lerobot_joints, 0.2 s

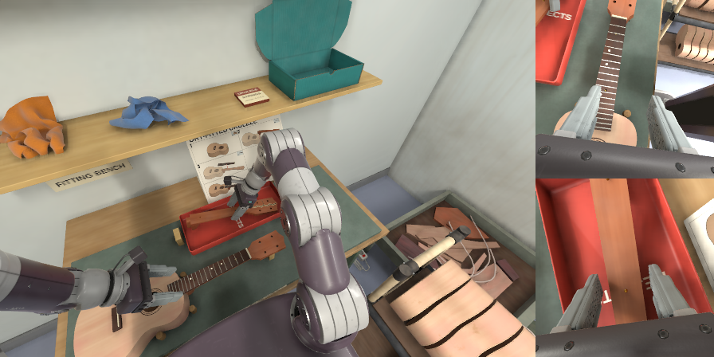R joints 11 52 17 81 52 44 45, 524 -150 70, 8 55 -83, 99 -15 0, 58. L joints 10 8 21 136 64 44 22, 293 89 204, 0 -64 -77, -100 -2 1, 58. Torso joints 778. Base. Camera 14 -37 803, 60 -31 -74, -46 -89 0
{"right_j1.pos": 10.5, "right_j2.pos": 51.7, "right_j3.pos": 17.1, "right_j4.pos": 81.2, "right_j5.pos": 52.0, "right_j6.pos": 44.4, "right_j7.pos": 45.0, "right_grip.pos": 62, "left_j1.pos": 10.4, "left_j2.pos": 8.2, "left_j3.pos": 21.2, "left_j4.pos": 135.8, "left_j5.pos": 64.3, "left_j6.pos": 44.2, "left_j7.pos": 21.7, "left_grip.pos": 62, "t1.pos": 778.1, "forward.pos": 0.0, "left.pos": 0.0, "turn_left.pos": 0.0}

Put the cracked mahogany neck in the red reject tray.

{"right_j1.pos": 10.6, "right_j2.pos": 48.1, "right_j3.pos": 16.3, "right_j4.pos": 83.4, "right_j5.pos": 50.3, "right_j6.pos": 45.8, "right_j7.pos": 47.3, "right_grip.pos": 62, "left_j1.pos": 10.4, "left_j2.pos": 8.1, "left_j3.pos": 21.2, "left_j4.pos": 135.9, "left_j5.pos": 64.3, "left_j6.pos": 44.2, "left_j7.pos": 21.6, "left_grip.pos": 62, "t1.pos": 778.1, "forward.pos": 0.0, "left.pos": 0.0, "turn_left.pos": 0.0}
